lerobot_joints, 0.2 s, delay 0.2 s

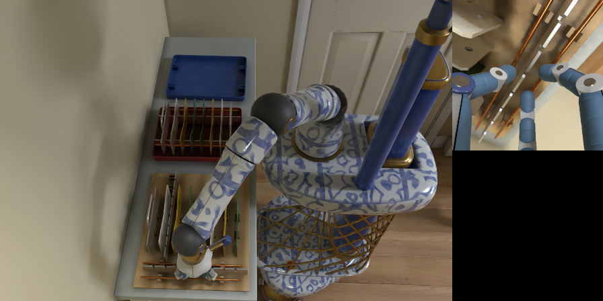R joints -52 49 -1 79 -4 57 -37, 407 406 54, 0 -11 -99, -1 99 -11, 29, tips 0 -23 146, 19 11 147, -20 11 147. Torso joints 580. Base. Camera 295 820 1143, 4 -60 -80, -100 -4 -2
{"j1.pos": -52.2, "j2.pos": 48.8, "j3.pos": -1.2, "j4.pos": 79.2, "j5.pos": -3.9, "j6.pos": 57.0, "j7.pos": -36.7, "grip.pos": 20, "thumb_x.pos": 0.0, "thumb_y.pos": -22.7, "thumb_z.pos": 146.2, "index_x.pos": 19.5, "index_y.pos": 10.9, "index_z.pos": 146.8, "middle_x.pos": -19.5, "middle_y.pos": 11.0, "middle_z.pos": 146.8, "t1.pos": 579.9, "forward.pos": 0.0, "left.pos": 0.0, "turn_left.pos": 0.0}

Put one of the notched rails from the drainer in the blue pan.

{"j1.pos": -52.0, "j2.pos": 49.9, "j3.pos": -1.2, "j4.pos": 79.8, "j5.pos": -4.1, "j6.pos": 55.1, "j7.pos": -36.6, "grip.pos": 21, "thumb_x.pos": 0.0, "thumb_y.pos": -22.7, "thumb_z.pos": 146.2, "index_x.pos": 19.9, "index_y.pos": 11.0, "index_z.pos": 146.9, "middle_x.pos": -19.9, "middle_y.pos": 11.1, "middle_z.pos": 146.9, "t1.pos": 579.8, "forward.pos": -0.2, "left.pos": 0.1, "turn_left.pos": 0.0}
